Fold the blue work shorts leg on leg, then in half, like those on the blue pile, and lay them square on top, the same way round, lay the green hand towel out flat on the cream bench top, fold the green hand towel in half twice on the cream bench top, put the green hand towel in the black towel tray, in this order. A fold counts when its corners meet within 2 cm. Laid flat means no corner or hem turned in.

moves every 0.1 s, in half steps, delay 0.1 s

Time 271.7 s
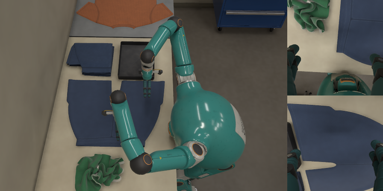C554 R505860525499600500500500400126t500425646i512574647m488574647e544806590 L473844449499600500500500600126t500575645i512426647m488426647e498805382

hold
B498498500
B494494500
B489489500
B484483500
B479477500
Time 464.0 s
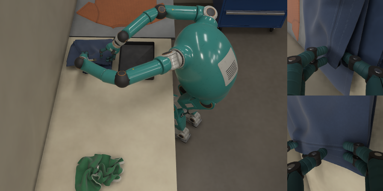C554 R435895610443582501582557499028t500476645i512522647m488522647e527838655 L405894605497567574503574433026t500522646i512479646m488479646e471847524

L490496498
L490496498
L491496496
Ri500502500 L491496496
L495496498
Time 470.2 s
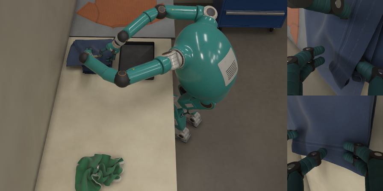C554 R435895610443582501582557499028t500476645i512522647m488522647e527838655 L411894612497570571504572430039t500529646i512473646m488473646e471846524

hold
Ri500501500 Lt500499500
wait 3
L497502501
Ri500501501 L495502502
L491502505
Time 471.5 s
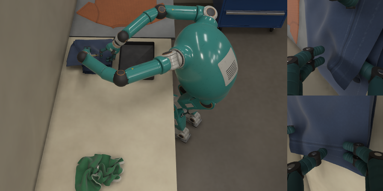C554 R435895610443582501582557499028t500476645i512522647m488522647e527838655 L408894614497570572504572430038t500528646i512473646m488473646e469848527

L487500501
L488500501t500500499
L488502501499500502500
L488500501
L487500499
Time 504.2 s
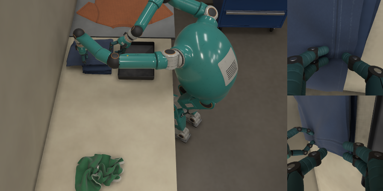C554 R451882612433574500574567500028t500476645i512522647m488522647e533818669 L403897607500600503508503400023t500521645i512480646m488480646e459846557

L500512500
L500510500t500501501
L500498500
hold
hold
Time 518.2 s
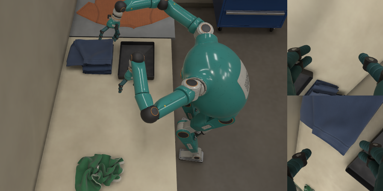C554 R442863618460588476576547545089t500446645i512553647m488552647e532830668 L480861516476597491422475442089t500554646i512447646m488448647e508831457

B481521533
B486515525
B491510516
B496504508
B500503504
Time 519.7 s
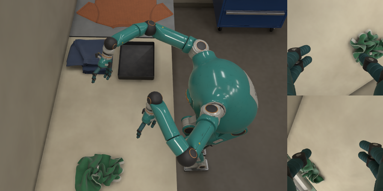C554 R437863535469588465559547566089t500446645i512553647m488552647e509830609 L504861448480597484443475422089t500554646i512447646m488448647e549831401

B497536544
B497535543
B498534542
B498532540
B498529537
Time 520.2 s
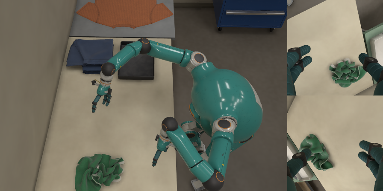C554 R441863486475588460547547575089t500446645i512553647m488552647e500830571 L522861412483597481457475413089t500554646i512447646m488448647e575831373

B499526532
B499522527
B499517522
B499513516
B500508510
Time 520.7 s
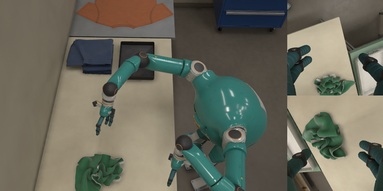C554 R448863456479588458539547579089t500446645i512553647m488552647e497830544 L536861390485597479466475409089t500554646i512447646m488448647e595831356

hold
hold
hold
hold
hold
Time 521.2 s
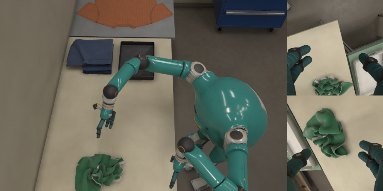C554 R449863453480588458538547580089t500446645i512553647m488552647e497830541 L537861389485597479467475409089t500554646i512447646m488448647e597831354

hold
hold
L493502510501498503500t500494500i500505500m500504500
L484504521501496507500t500486500i500513500m500512500
L474506534501496512500t500487500
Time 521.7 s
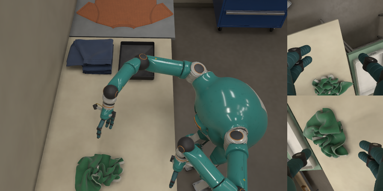C554 R449863453480588458538547580089t500446645i512553647m488552647e497830540 L536861390484597479469475408085t500551646i512449646m488449647e597831354

L467508544502494514500t500492500i500512500m500512500
L458512554503492517500t500497500i500512500m500512500
L450518561502492521500t500498500i500512500m500512500
L446522561503492523500t500494500i500512500m500512500
L445524559504490521500t500489500i500505500m500505500
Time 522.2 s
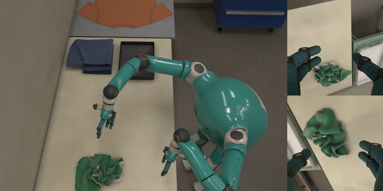C554 R449863453480588458538547580089t500446645i512553647m488552647e497830540 L525864404470593479479472406056t500540646i512467646m488467647e585832357

L444526556504490521500t500488500i500505500m500505500
L444528556505490524500t500496499i500503499m500504499e448510527
L443532553505490524500t500489497i500512498m500513497
L441532548505492524500t500496499i500502499m500503499
L440536545508492521500t500487497i500507498m500507498
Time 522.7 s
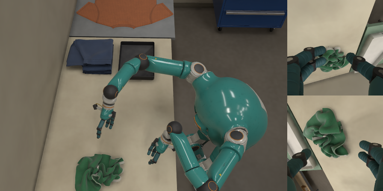C554 R449863453480588458538547580089t500446645i512553647m488552647e497830540 L510871418455586478493472404037t500529645i512475646m488475646e569836365

L441538543511492518500t500502501i500496501m500495501
L441542539513494519500
L440544536513494519500t500506502i500495502
L441548533512494517500m500497501
L442550531512494517500
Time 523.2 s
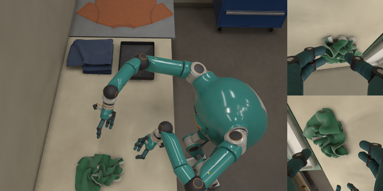C554 R449863453480588458538547580089t500446645i512553647m488552647e497830540 L491883430440578483506483402034t500526645i512475646m488475646e557846372

L449546525512494517500e481538518
L458540520509496513500e487530514
L468532512507498510500e491526511
L477522507505498509500e494518508
L489514504
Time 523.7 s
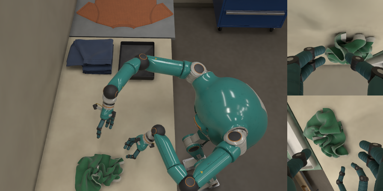C554 R449864453480588458538547580089t500446645i512553647m488552647e497830540 L478894436432572487512493401036t500527645i512474647m488474646e552856377

hold
hold
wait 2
L498504499
L498508499
L496510500
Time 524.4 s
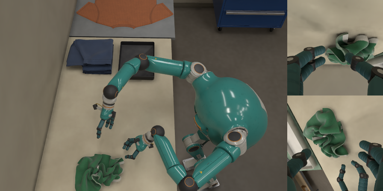C554 R449863453480588458538547580089t500446645i512553647m488552647e497830540 L477895436431571487512493401036t500527645i512474647m488474646e552857378

L496510500
L496510498
L496510498
L494510499
L494510499
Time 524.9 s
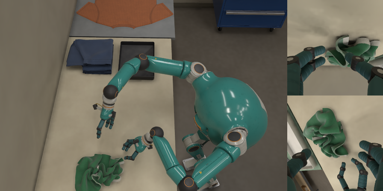C554 R449863453480588458538547580089t500446645i512553647m488552647e497830540 L476898436431571487512493401036t500527645i512474647m488474646e552859378

L495510498
L495510498
L494510499
L494508499
L494508499
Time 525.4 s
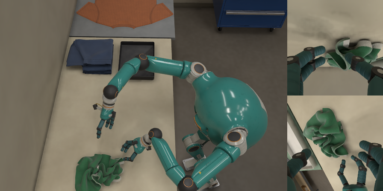C554 R449863453480588458538547580089t500446645i512553647m488552647e497830540 L475901436431571487512493401036t500527645i512474647m488474646e552861378

L494508499
L492508499
L492508499
L492508499
L492506499502500501500
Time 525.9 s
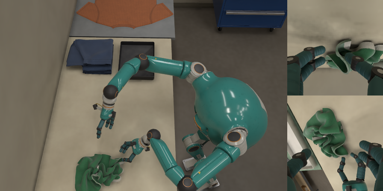C554 R449863453480588458538547580089t500446645i512553647m488552647e497830540 L473903435431571487512493401036t500527645i512474647m488474646e551862379

L492506499
L490506498
L490506498
L490504498
L489504500
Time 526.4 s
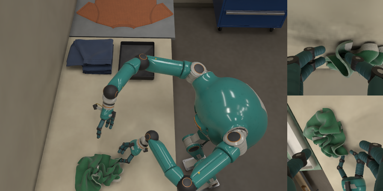C554 R449863453480588458538547580089t500446645i512553647m488552647e497830540 L470905435431571487512494401036t500527645i512474647m488474646e551863379

L489504500
L490504498
L492504499
L494502499
hold
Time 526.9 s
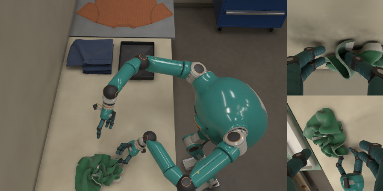C554 R449863453480588458538547580089t500446645i512553647m488552647e497830540 L467906434431571487512494401036t500527645i512474647m488474646e550864380

L500500500
hold
Li500501500m500501500
Lt500496500i500505500m500505500
hold
Lt500496500i500505500m500505500
Lt500496500i500505500m500505500
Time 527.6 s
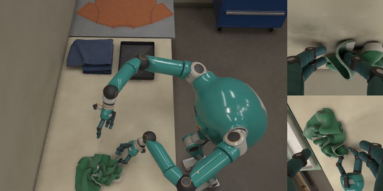C554 R449863453480588458538547580089t500446645i512553647m488552647e497830540 L467906434431571488512494401030t500524645i512477647m488477646e550864380

Lt500496500i500505500m500505500
Lt500496500i500505500m500505500
Lt500496500i500505500m500505500
Lt500496500i500505500m500505500
Lt500496500i500505500m500505500
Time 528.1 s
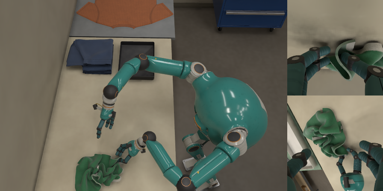C554 R449863453480588458538547580089t500446645i512553647m488552647e497830540 L467906434431571488512494401018t500519645i512484647m488484646e550864380

Lt500496500i500505500m500505500
Lt500496500i500505500m500505500
Lt500496500i500505500m500505500
Lt500496500i500505500m500505500
Lt500496500i500506500m500505500
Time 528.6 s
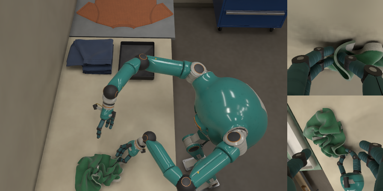C554 R449863453480588458538547580089t500446645i512553647m488552647e497830540 L467906434431571487512494401005t500513645i512491647m488491647e550864380

Lt500496500i500506500m500505500
Lt500495500i500506500m500505500
Li500506499m500506499
Lt500497499i500504499m500503499
Lt500491496i500508496m500508497
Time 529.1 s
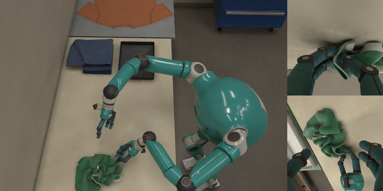C554 R449863453480588458538547580089t500446645i512553647m488552647e497830540 L467906434431571488512494401000t500511647i512496648m488495648e550864380

Lt500486494i500512495m500511495
Lt500483492i500514493m500513494
hold
hold
hold
hold
hold
hold
L499500497
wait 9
R504498511500502500500t500507500i500496500m500496500 L500494500498500499500
R507498523501506498500t500514500i500489500m500489500 L500486500496502498500
